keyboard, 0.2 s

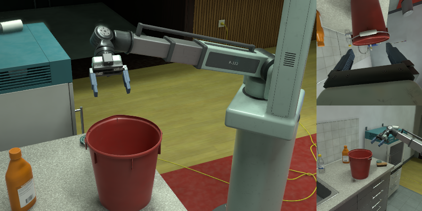R -137 582 1185, 23 51 -83, 96 0 27, 94. Camera 863, 1 47 88, 100 -2 0

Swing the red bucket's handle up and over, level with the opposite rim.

esc
